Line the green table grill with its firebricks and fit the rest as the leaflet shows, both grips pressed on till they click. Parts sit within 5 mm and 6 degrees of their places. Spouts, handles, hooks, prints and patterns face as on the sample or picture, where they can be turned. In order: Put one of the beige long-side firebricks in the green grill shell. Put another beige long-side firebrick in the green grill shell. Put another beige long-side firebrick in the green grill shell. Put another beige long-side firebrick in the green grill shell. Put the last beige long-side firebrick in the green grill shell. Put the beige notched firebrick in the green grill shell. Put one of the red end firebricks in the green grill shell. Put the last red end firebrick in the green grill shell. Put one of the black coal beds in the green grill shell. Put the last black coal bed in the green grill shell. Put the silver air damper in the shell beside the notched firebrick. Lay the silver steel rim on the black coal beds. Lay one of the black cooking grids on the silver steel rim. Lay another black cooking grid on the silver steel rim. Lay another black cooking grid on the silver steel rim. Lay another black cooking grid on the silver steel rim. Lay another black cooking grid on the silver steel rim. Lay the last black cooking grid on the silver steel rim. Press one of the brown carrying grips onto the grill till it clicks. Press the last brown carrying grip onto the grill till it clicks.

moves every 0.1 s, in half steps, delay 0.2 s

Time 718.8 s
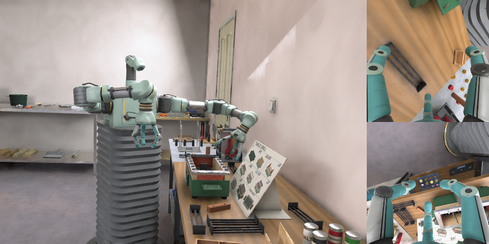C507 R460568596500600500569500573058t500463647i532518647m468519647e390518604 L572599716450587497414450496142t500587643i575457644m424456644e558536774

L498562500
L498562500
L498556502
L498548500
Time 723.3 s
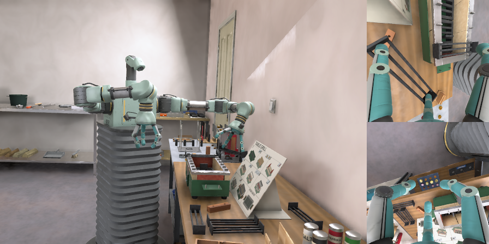C507 R460569596500600500569500573058t500463647i532518647m468519647e390518604 L564581676459587472430450449142t500600634i580455643m421456644e561534759

L420418384498420500500i523496473m478496474
L407438404498416500500i523496473m478496474
L394462427498416500500i523496474m478496474
L385490448498416500500i523495474m478496474
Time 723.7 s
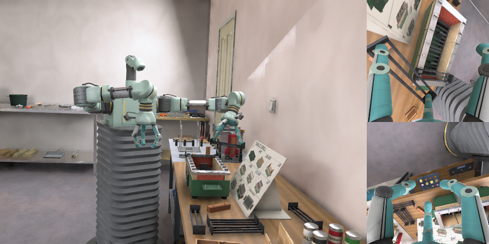C507 R460569596500600500569500573058t500463647i532518647m468519647e390518604 L555568656474587459455451425142t500600634i580455643m421456644e561531750

L382516458498418500500i523495474m478496474
L398536469498432502500i523495474m478496474
L427552480498450502500i523495474m479495474
L457546490i523495474m479495474
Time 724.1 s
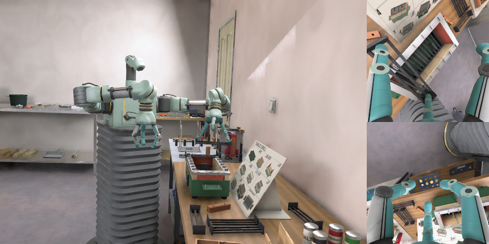C507 R460568596500600500569500573058t500463647i532518647m468519647e390518604 L538567647495587451491451413142t500600634i580455643m421456644e561530743

L480530497500486502500i522495474m479495474
Li522495474m479496474
Li522495474m478497475
L496498502i522495474m478497475
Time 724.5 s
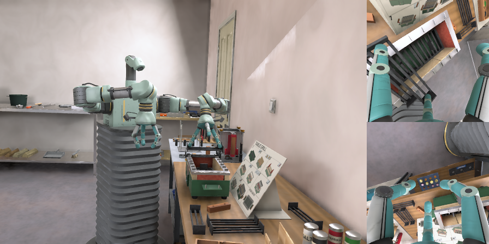C507 R460569596500600500569500573058t500463647i532518647m468519647e390518604 L532574644502587450506450414142t500600634i581454643m421454644e560533737

Li522495474m478497474
Li522495474m478497474
Li522495474m479497475
Li522495474m479497475
Li522495474m479497475
Li522496474m479497475
Li522496474m479497475
Li522496474m479497475
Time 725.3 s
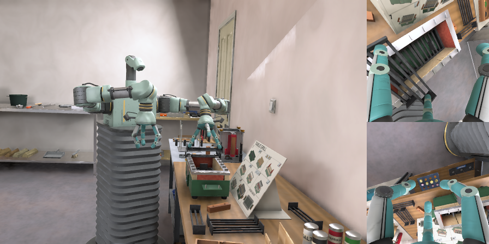C507 R460569596500600500569500573058t500463647i532518647m468519647e390518604 L532574644502587450506450414142t500600634i580453643m421454644e560533737

Li522496474m479497475
Li522496474m479497475
L494504502502502496500i522496474m478497475
L492514502502502494500i522496474m478497475
L490528502502502494500i522496474m478497475e500504490
L492536502i522496474m478497475
L494538502i522496474m478497475
L496536502i522496474m478497475
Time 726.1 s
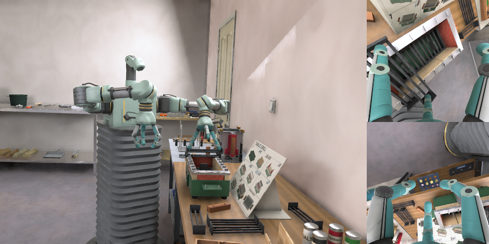C507 R460568596500600500569500573058t500463647i532518647m468519647e390518604 L531577645504587451504450413142t500600634i580453643m421454644e560533736

L498534502i522496474m478497475
L498528502i522496474m478497475
L498520504i522496474m478497475
L500508506i522496474m478497475
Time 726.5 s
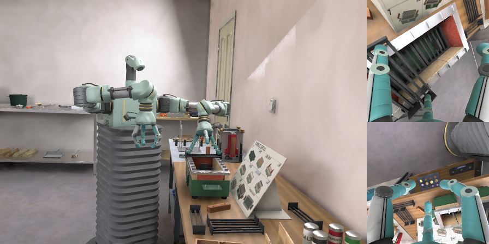C507 R460569596500600500569500573058t500463647i532518647m468519647e390518604 L531584645504587451504450413142t500600634i580453643m421454644e560536736

Li522496474m478497475
L498498506i522496474m478497475
L498498504i522496474m478497475
L498498502500500498500i522496474m478497475
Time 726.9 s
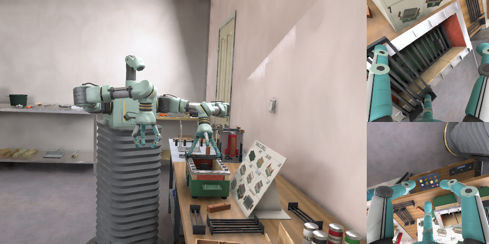C507 R460568596500600500569500573058t500463647i532518647m468519647e390518604 L531586645504587451504450413142t500600634i580453643m421454644e560537737

Li522496474m478497475
Li522496474m478497475
Li522496474m479497475
Li522496474m479497475
Li522496474m478497475
L498498502i522496474m478497475
Li522496474m478497475
Li523496474m479497475
Li523496474m479497475
Li523496474m479497475
Li523496474m479497475
Li523496474m479497475
Li523496474m479497475
Lt500493505i503503495m496502494
Lt500494505i497503500m502502499
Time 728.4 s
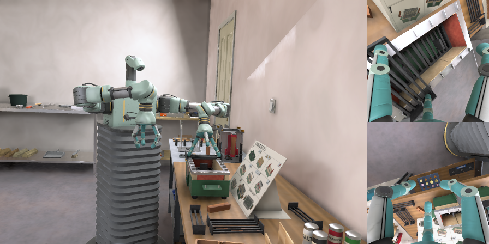C507 R460569596500600500569500573058t500463647i532518647m468519647e390518604 L531586645503587450504450413142t500600634i580454643m421455644e560537738

L498494502t500495503i489506504m510505503
L496490502t500492504i480509508m519508508
L496488500t500484506i470515509m529515509
L498488500t500498503i505496498m495496498
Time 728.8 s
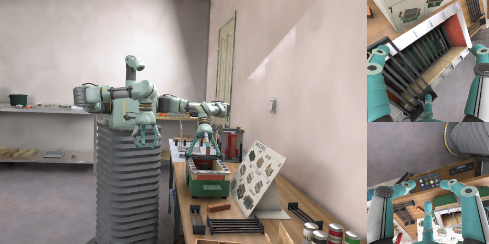C507 R460568596500600500569500573058t500463647i532518647m468519647e390518604 L531586646504587451504450413142t500594639i574458644m426458644e560537738

L498488500t500501501
L498488500
L498488502i507496496
Lt500499500
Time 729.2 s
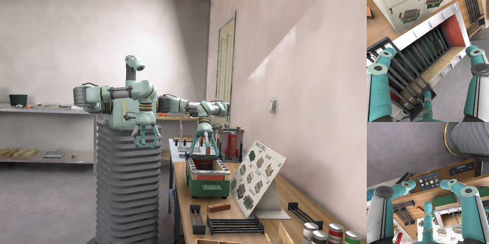C507 R460568596500600500569500573058t500463647i532518647m468519647e390518604 L531584645504587451504450413142t500588643i572458646m428458646e560537737

hold
hold
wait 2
R489508483496498502500 L494476500502500500500
R482520461492494506500 L486452503508500500500
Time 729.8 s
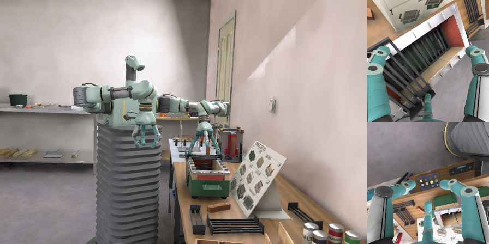C507 R460568596500600500569500573058t500463647i532518647m468519647e390518604 L531583646504587451504450413142t500587643i576456643m424456644e560536737

R468540427487490511500 L460432504526500503500
R459554402483488515500 L428424508546500504500
R450568382479486517500 L402426509562500507500
R444572371477484517500 L390432511570500507500
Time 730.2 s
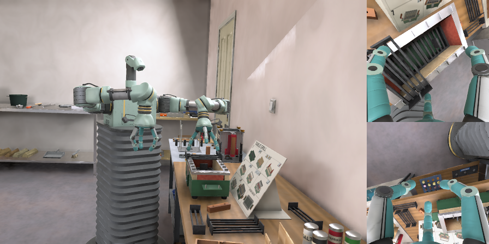C507 R458572590497600496566505575058t500463647i532518647m468519647e390518604 L529577646504590456504456410142t500587643i576456643m424456644e560533735

R444574371475484519500 L401446513564500505500
R446570377477484517500 L420460512552500503500
R455558398479486515500 L448474511532500502500
R466542424485490513500
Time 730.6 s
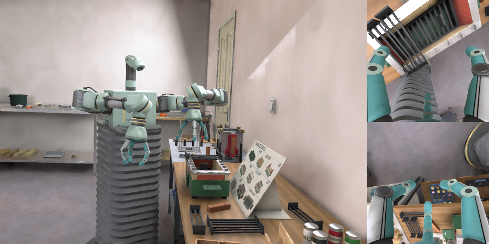C507 R449584569488598484559520578058t500463647i532518647m468519647e390522604 L513568648501599490505489401142t500587643i576456643m424456644e553518715

R480524453488494509500
R489510479 L498496504502500500500
hold
hold
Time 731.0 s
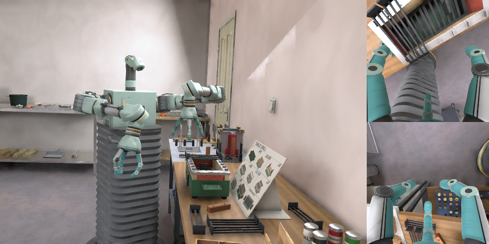C507 R444591557483596476553529579058t500463647i532518647m468519647e391526603 L509566649500600500505500400142t500587643i576456643m424456644e548514708

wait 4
R500498504
L500500502
hold
R500496504
hold
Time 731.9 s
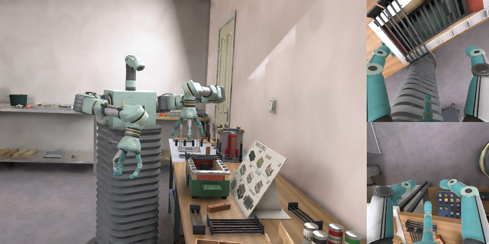C507 R444591556483595474553531579058t500463647i532518647m468519647e391527603 L509566649500600500505500400142t500587643i576456643m424456644e548513707

hold
B502498502
B507493510
B514486522
L498498496 B522478534
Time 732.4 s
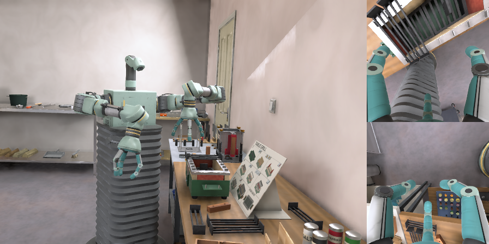C507 R444591556483595474553531579058t500463647i532518647m468519647e391527603 L509566649500600500505500400142t500587643i576456643m424456644e548514707

R498504494 B530471544
B537464553
B542460561
B546456567
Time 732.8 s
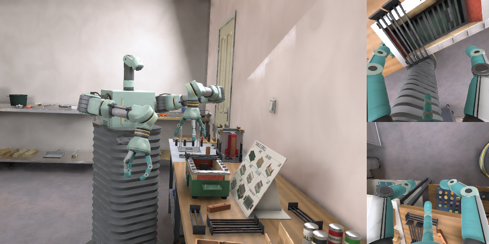C507 R457591548485595473545531583058t500463647i532518647m468519647e401527590 L514566647500600500514500401142t500587643i576456643m424456644e547514707

B549454572
B551453575
B552453575
B551453573
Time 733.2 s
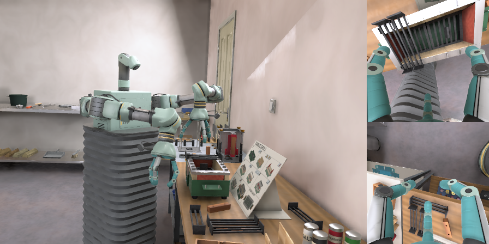C507 R486591533490595471529531591058t500463647i532518647m468519647e423527564 L523566640500600500532500405142t500587643i576456643m424456644e545514707

B548455570
B544459565
B540463557
B534468549
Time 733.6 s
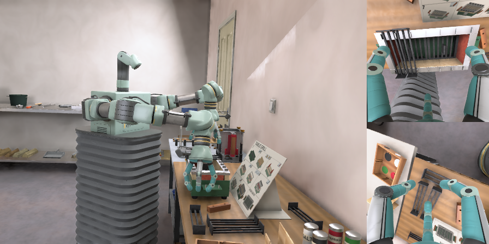C507 R522592523497595469509531595058t500463647i532518647m468519647e453527540 L535566636500600500552500414142t500587643i576456643m424456644e542514706

B526474539
B518482528
B511489516
hold
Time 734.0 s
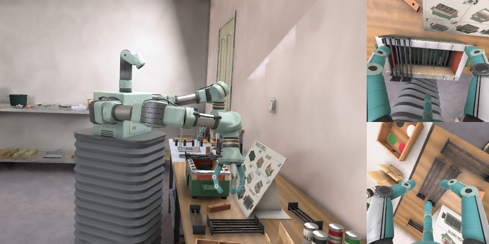C507 R548592521501595469495531595058t500463647i532518647m468519647e477526528 L545566634500600500564500423142t500587643i576456643m424456644e541513705

hold
hold
hold
hold
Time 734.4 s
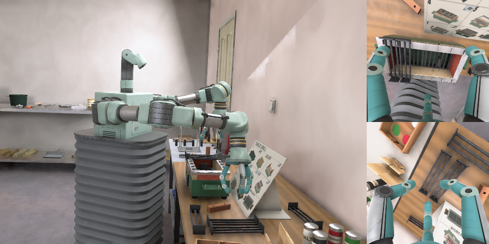C507 R552591521502595469492531595058t500463647i532518647m468519647e482526525 L546566635500600500566500425142t500587643i576456643m424456644e541513705

hold
hold
hold
hold
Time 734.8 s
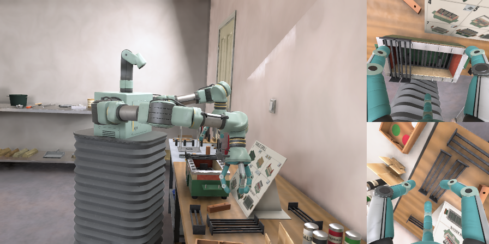C507 R553591521502595469492531595058t500463647i532518647m468519647e482527526 L546566635500600500566500425142t500587643i576456643m424456644e541514704

Rt500498500i502501500m498501500
Rt500483502i516509502m484509502
Rt500457497i537521498m463521498
Rt500441487i554531487m446531487
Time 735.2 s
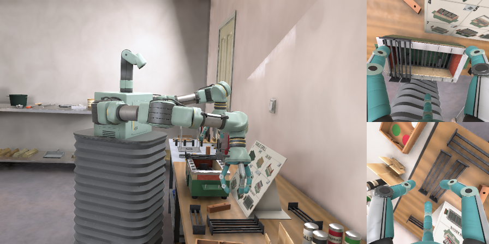C507 R552591521502595469492531595059t500462647i532519647m468519647e482527526 L546566635500600500566500425142t500587643i576456643m424456644e541513704

Rt500449480i548528480m452528480
Rt500470483m470517482
Rt500487490
hold
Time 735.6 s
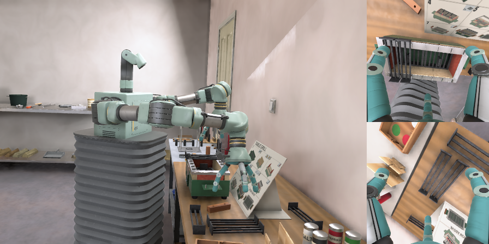C507 R553591521502595469492531595142t500404637i583548639m417548639e482527526 L546566635500600500566500425142t500587643i576456643m424456644e541513705

Ri502501498
R496502500t500517512i496497503m505497503 L500494504
R494520500t500512509i489493508m511493508 L505482522
R492540500t500511508i489494508m511493508 L514464543
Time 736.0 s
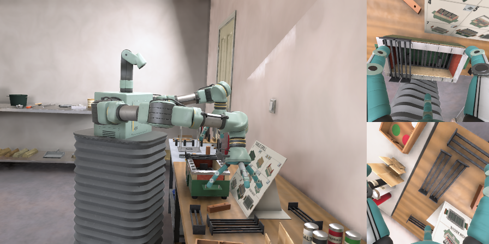C507 R552591521502595469492531595142t500391628i595555629m405555629e482527526 L546566635500600500566500425142t500587643i576456643m424456644e541513705

R492556500t500510507i490494508m511494509 L524440573
R494556500i491495507m510494508 L531424593
R494540500t500503502i495497504m505498504 L531424593
R496520500t500502501i494497504m505498503 L524438577
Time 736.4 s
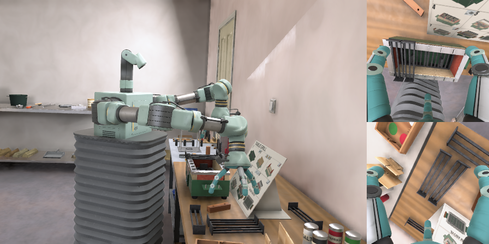C507 R552596521502595469492531595142t500406639i584548637m417548638e482530525 L548562640500600500566500425142t500587643i576456643m424456644e539511709

Rt500501500i495497502m505497502 L514460549
Rt500508503i488493505m513492505
R498500500t500500499i497499501m502498501
Rt500508503i490494505m509495504
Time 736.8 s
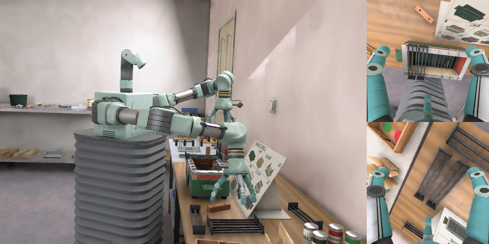C507 R552601521502595469492531595142t500411643i578545642m423545643e482533525 L552553651500600500566500425142t500587643i576456643m424456644e535505719

Rt500497500i505503499m494504498
Rt500497500i505503498
hold
Rt500498499
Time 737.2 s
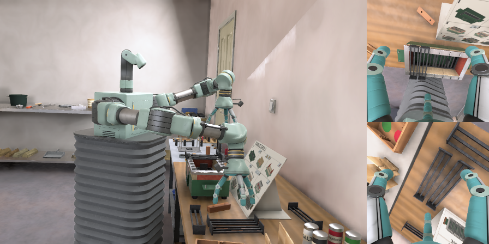C507 R552602521502595469492531595142t500417645i569540646m431540646e482533525 L553551653500600500566500425142t500587643i576456643m424456644e534505720

L496496498
hold
hold
hold
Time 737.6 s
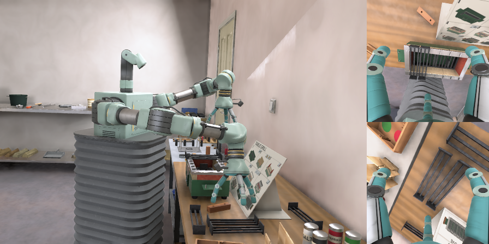C507 R552602521502595469492531595142t500412644i575544643m425544644e482533525 L553551653500600500566500425142t500587643i576456643m424456644e534505720

R496500500
R496514500
R496534498
R496552496
R496562496
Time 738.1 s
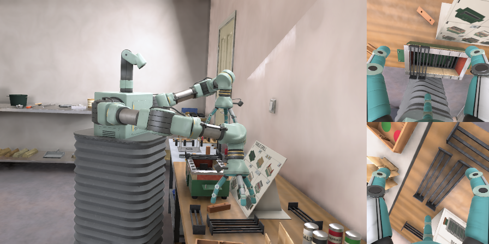C507 R552603521502595469492531595142t500412644i576544643m425544644e482533525 L553551653500600500566500425142t500587643i576456643m424456644e534504720

R496564498
R496558500
R496550500
R496540502
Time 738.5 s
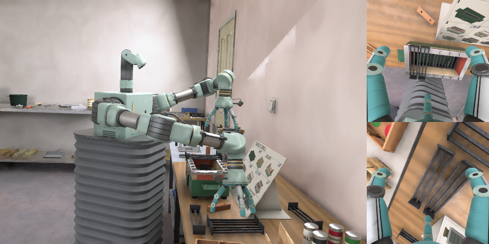C507 R551611521502595469492531595142t500412644i576544643m425544644e482539526 L553551653500600500566500425142t500587643i576456643m424456644e534504720

R498524500
R498512500t500497498i503502498m497502498
R498502500t500488492i510506492m489506492
Rt500488491i511506491m489506491
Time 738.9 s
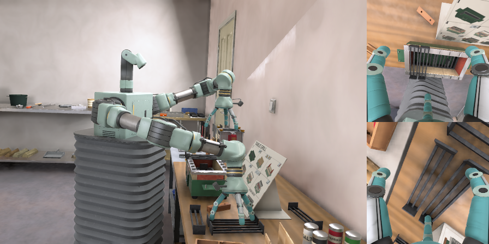C507 R551619521502595469492531595142t500412644i576544643m425544644e482544527 L553551653500600500566500425142t500587643i576456643m424456644e534504720

hold
Rm493503494
Ri508503494m492503494
Ri510503494m491503494
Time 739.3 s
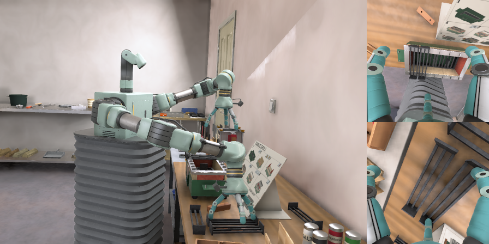C507 R551619521502595469492531595142t500400635i580548638m420548638e482544527 L553551653500600500566500425142t500587643i576456643m424456644e534504720

Ri511503493m489503493
Ri512503493m488503493
Ri513503492m487503492
R498496498i514503491m486503491
Ri515503490m485502490
R498496496i516503489m484502489
Ri517503489m483503489
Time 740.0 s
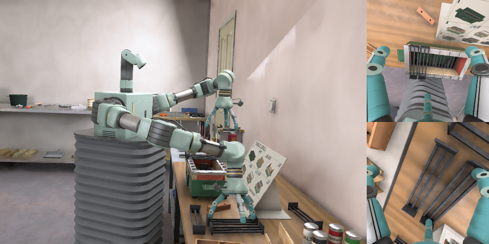C507 R551619520502595469492531595142t500400634i581550638m420550638e482544527 L553551653500600500566500425142t500587643i576456643m424456644e534504720

R496494498i518503488m482503488
R496484500i519503487m480503487
R496472500i520503486m480503486
R498460500i521503485m478504485
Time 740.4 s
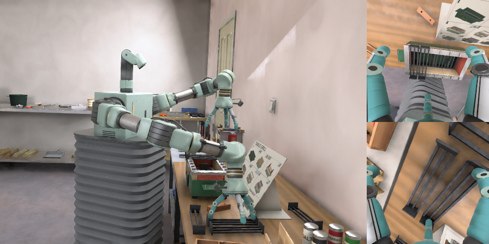C507 R551619520502595469492531595142t500400634i581550638m420549638e482544527 L553551653500600500566500425142t500587643i576456643m424456644e534504720

R498456500i522504484
R496466502i523504483m477504483
R496478502i525504482m476504482
Ri526505481m475504481
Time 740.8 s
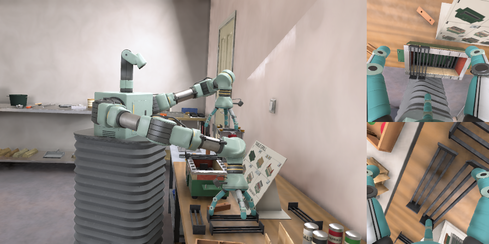C507 R551614520502595469492531595142t500400634i580549638m419550638e482542526 L553551653500600500566500425142t500587643i576456643m424456644e534504720

Ri526505480m474504480
Ri527505478m473505478
Ri528505474m471505474
Ri530506471m470506471
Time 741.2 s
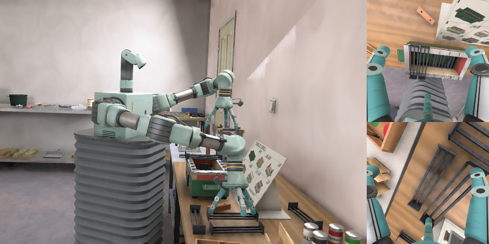C507 R551613520502595469492531595142t500400634i580549641m420549642e482540526 L553551653500600500566500425142t500587643i576456643m424456644e534504720

R498482502i531507468m469506468
R498458502i531507468m470505469
R495424512i529505470m472504471
R490392533i527503472m474502473
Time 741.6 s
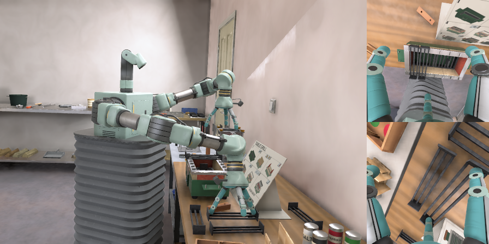C507 R551613520502595469492531595142t500400634i580549642m420549642e482540526 L553551653500600500566500425142t500587643i576456643m424456644e534504720

R481384567i525501473m476500474
R473396607502502500500i523499475m477499475
R467420638i521499476m477500474
R464438658i521500475m476501473
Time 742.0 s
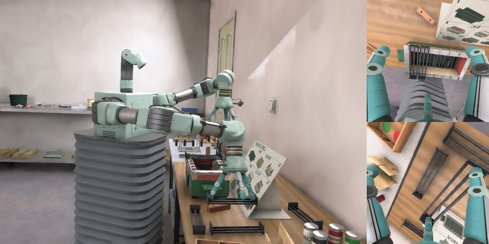C507 R550598526503595469492531595142t500400634i580547642m421547643e481532525 L553551653500600500566500425142t500587643i576456643m424456644e534504720

R460448664502500500500i522501475m476502473
R460452668i522502474m476503473
R458454666502500500500i522503474m477504473
R460454666i523503474m477504473
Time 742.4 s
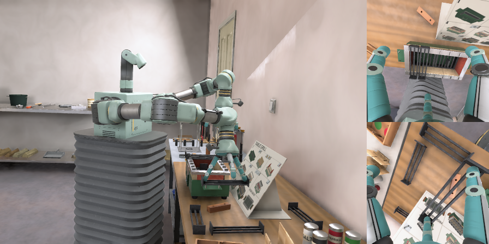C507 R545588549503595469493531595142t500400634i579544644m419544643e484524528 L553551653500600500566500425142t500587643i576456643m424456644e534504720

R460456664i522503474m477505473
R462456662502502500500i522504474m477505473
R465460646i522504474m477505474
R470466620i522504474m478505474
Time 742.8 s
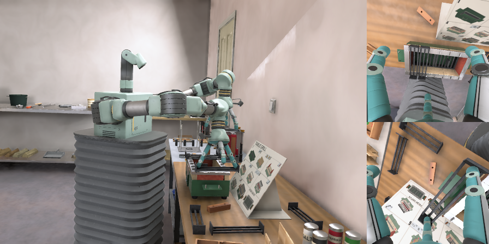C507 R540582575503595469493531595142t500400634i579544644m419544643e491519539 L553551653500600500566500425142t500587643i576456643m424456644e534504720

R476476581i522504474m478505474
R484484545i522504474m478506474
Ri522504474m478506474
Ri522504474m478505474
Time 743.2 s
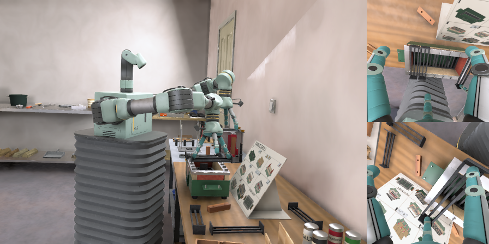C507 R536577593503595469494531595142t500400634i579544644m420545643e497516551 L553551653500600500566500425142t500587643i576456643m424456644e534504720

Ri521504474m478505474
Ri521504474m478505474
Ri521504474m478505474
Ri521504474m478505474
Ri521505474m478505474
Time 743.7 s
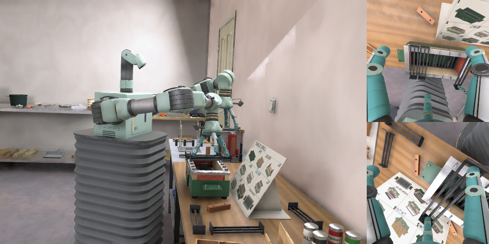C507 R535577595503595470494531595142t500400634i579544644m420546643e497515552 L553551653500600500566500425142t500587643i576456643m424456644e534504720

Ri521505474m478505474
Ri521504475m478505474
Ri521504475m478504474
Ri521504475m478504474
